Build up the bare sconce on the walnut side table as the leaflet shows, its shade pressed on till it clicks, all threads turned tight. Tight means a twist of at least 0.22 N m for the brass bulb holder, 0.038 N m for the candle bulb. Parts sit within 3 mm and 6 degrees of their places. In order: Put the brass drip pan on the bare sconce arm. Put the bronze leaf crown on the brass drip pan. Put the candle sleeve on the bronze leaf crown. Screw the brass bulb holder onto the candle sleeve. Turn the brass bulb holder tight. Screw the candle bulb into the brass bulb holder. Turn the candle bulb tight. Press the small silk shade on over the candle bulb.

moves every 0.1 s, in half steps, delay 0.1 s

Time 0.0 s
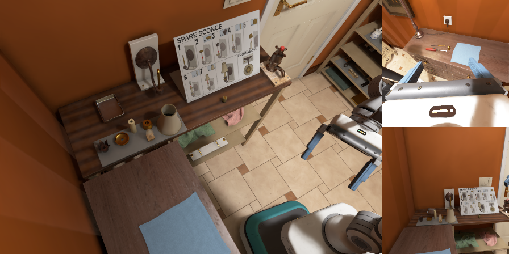C563 R591635290451556433420503560110e680626264

hold
B502500501
B508500504
B516500509
B523500515
B531501522
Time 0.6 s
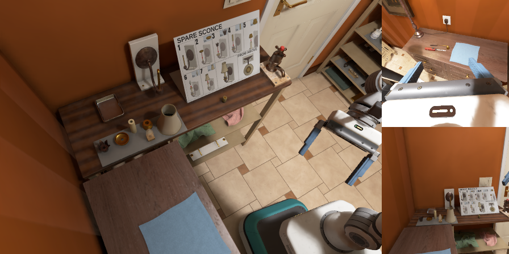C563 R589635294452556433420503560110e679626267

B538501528
B545501533
B550501537
R500500500 B555502541
B558503544
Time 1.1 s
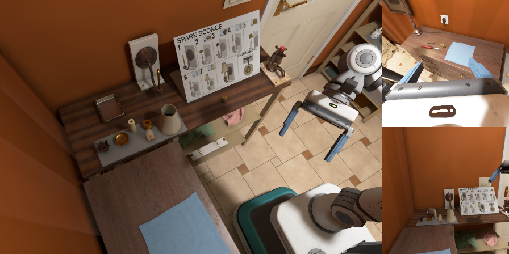C563 R579635307456556430416503554110e670626285

B559503546
B559504547
B558504544
B556505542
B553505539
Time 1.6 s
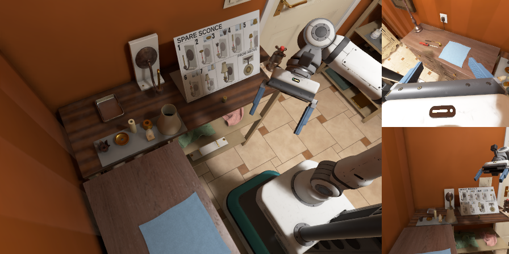C563 R562635323465556425410503544110e656626312

R500500498 B548506533
B543506527
B537506519
R500500500 B530507511
B522507502
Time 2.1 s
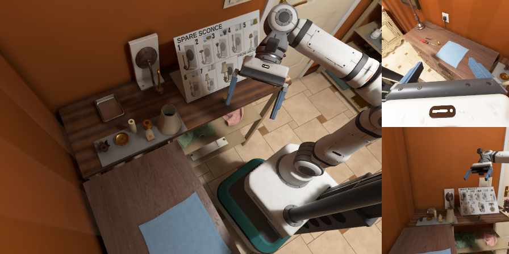C563 R548635331474556421406503533110e642626332

R502498500 B514507496
hold
hold
R502500498
hold
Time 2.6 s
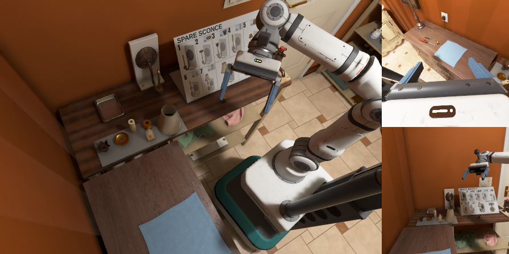C563 R545635334475556421405503532110e638626337

hold
hold
hold
R500496500 B500500500
R500488500e500488500
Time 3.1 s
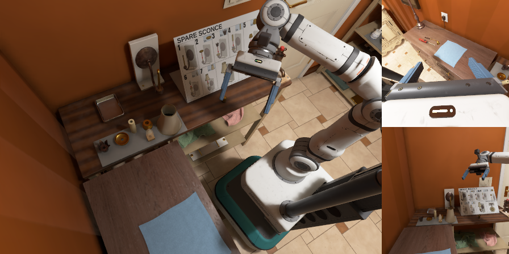C563 R545635334475556421405503532110e638626337

R500474500e500474500
R500462500e500460500
R500452500e498456500
R500444500e498456500
R500448500e498456500
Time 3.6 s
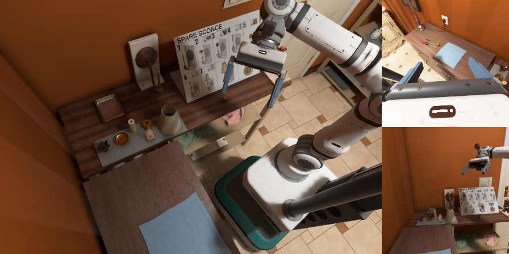C563 R545626334475556421405503532110e638619337

R500456500e500456500
R500458500e500456500
R500458500e500456500
R500458500e500456500
R500456500e500456500
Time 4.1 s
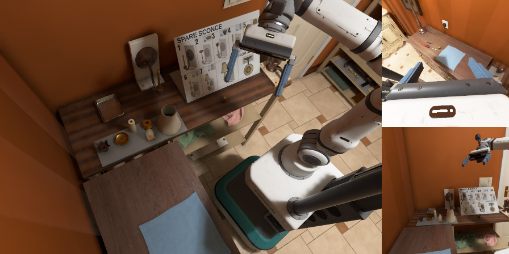C563 R545614334475556421405503532110e637607337

R502456500e500456500
R500456500e500456500
R500458500e500456500
R500456500e500456500
R500460500e502456500
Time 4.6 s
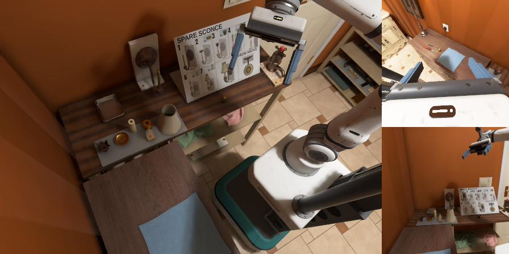C563 R545603334475556421405503532110e637596337

R500470500e503458497
R500486500
hold
hold
hold
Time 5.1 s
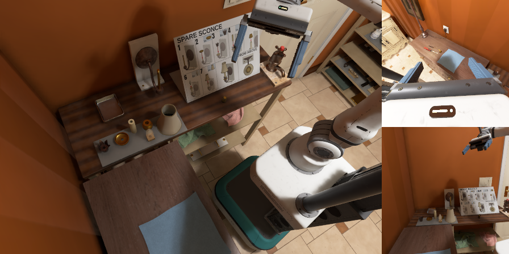C563 R545598334475556421405503532110e638588337

hold
R492530508514492509500
R479564517531482520500
R473594525545468529500
R473608533555458533500
R478612538561448533500
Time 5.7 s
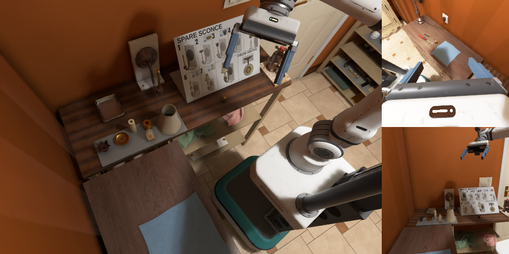C563 R542610337476567430403486519110e636588338

R481608541562442531500
R483602545562436527500
R486596548561430523500
R487586550560422519500
R487580552559416515500
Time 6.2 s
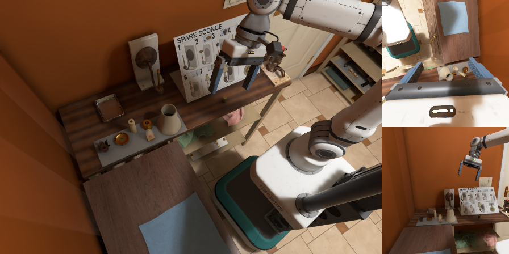C563 R537637348484592463417467454110e633588339

R487572552558410511500
R485564551557406508500
R482552547556402502500
R477546544554400496500
R472538539554398492500
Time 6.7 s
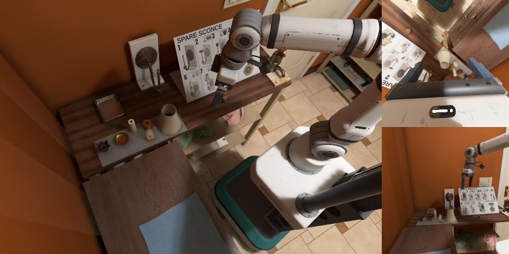C563 R533655361488599504484502401110e629589339

R468532532553398488500
R466524524552398484500
R463520519553398480500
R459516509552400478500
R455514502552400474500
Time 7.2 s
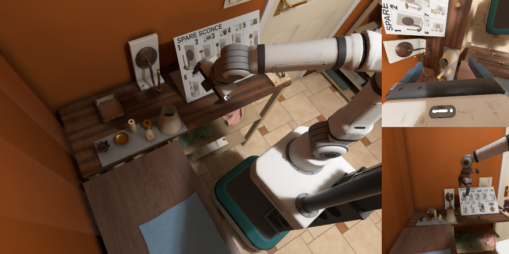C563 R524663369480591537568540439110e625589339

R453512492551402472500
R453512484553402470500
R453510474553404470500
R456510467551408470500
R464510469543424474500
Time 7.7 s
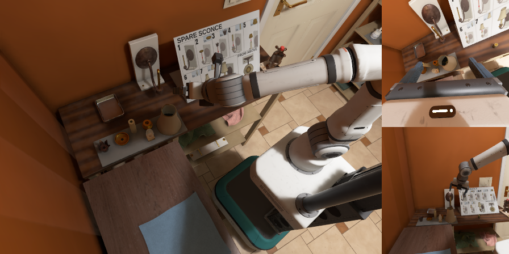C563 R512667366460576551591525534110e622589338

R474508475532444480500
R486504485518470490500
hold
hold
hold
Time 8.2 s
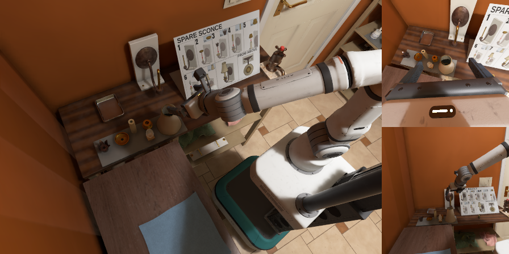C563 R506669360449570550569499572110e620590337

hold
R474520496498502500460
R449542491498502498460
R421566485498504498460
R408574484498504498462
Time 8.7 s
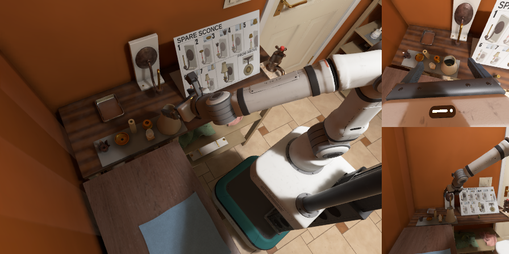C563 R499674359450571550570500571101e614591336

R404580483498504498500
R399582482498504498500
R401582481498504498500
R401580479498504498500
R401580481498504498500
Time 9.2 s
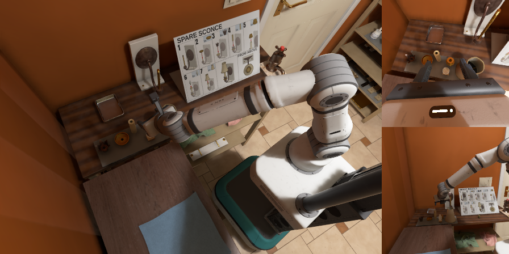C563 R474695354454573551574500568068e583604333

R401582481496504499500
R404582483496502499500
R412580483498502498500
R438572487498502498500
R468560493
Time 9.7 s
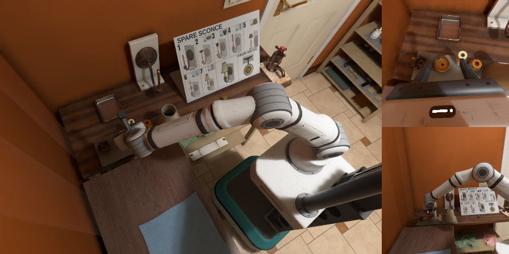C563 R450716349457575550576500565068e558626330

R489534498
hold
hold
hold
hold
R497522507
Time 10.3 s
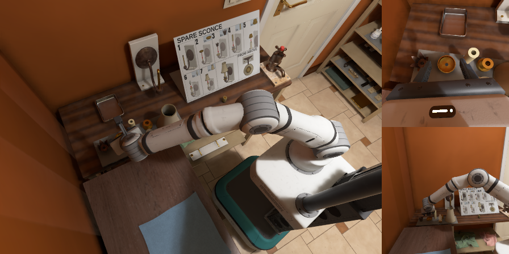C563 R448722349457575550576500565068e553633329

R492546512
R491558514
R492552512
R495540507
R498528502
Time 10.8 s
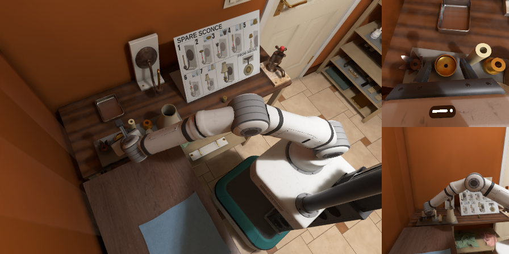C563 R446733351457576550576500565068e549639330

R500514500
hold
hold
R500500500500500500460
R500500500500500500460
R500500500500500500460
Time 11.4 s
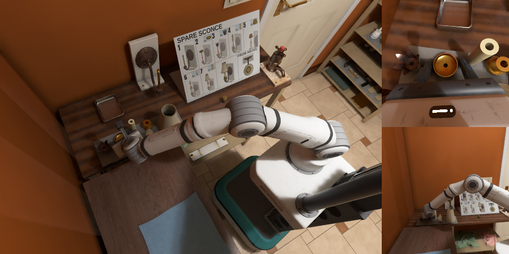C563 R446736352457575550576500565068e548641330

R500500500500500500460
R500498500500500500490
R500498500500500500490
R500498500500500500490
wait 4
R500468500
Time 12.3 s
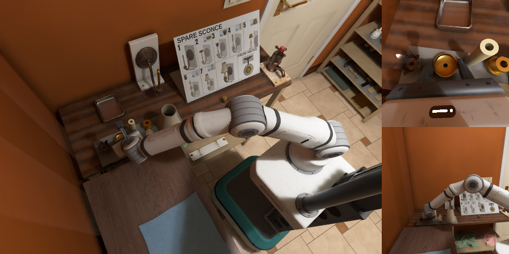C563 R446736352457576550576500565056e548641330

R500434500
R500400498
R504388501
R522388517500504500500
R546400539500508500500
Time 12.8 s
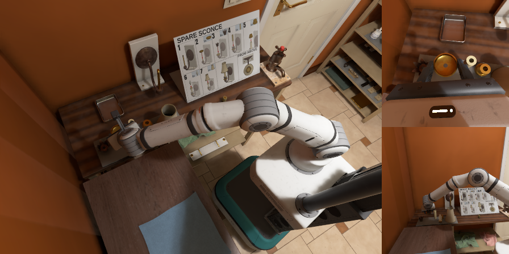C563 R446715352457575550576500565056e553633331

R565416559500510500500
R575428569500512500500
R582434572500514498500
R582434574500514498500
R582434572502514500500
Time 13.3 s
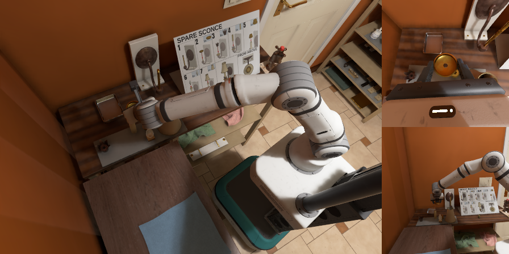C563 R464695368462576553582501557056e569614337

R582436574502514500500
R585448575500514498500
R584464573500512498500
R571486562
R551500544
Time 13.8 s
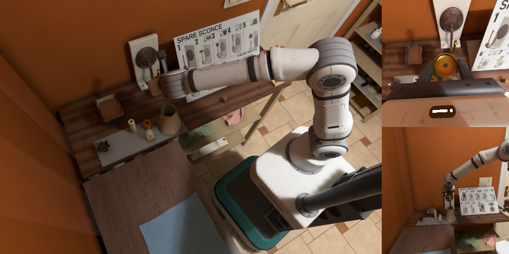C563 R485682387468575557588500548056e586602343

R526504523
R508502508
hold
hold
hold
R490500519
